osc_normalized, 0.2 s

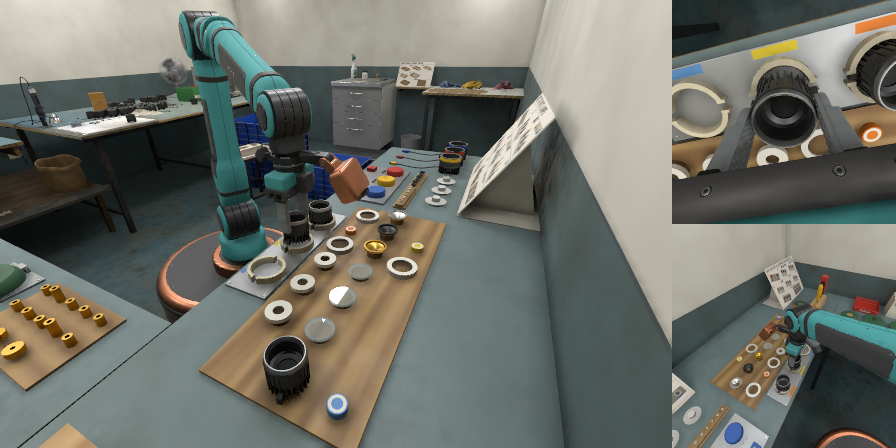R 407 -409 65, 0 0 -100, 33 94 0, 56. Camera 586 -986 391, -13 86 -49, 99 14 -2

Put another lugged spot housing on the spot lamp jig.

[-0.003, -0.001, -0.016, 0.002, 0.002, -0.014, 0.12]
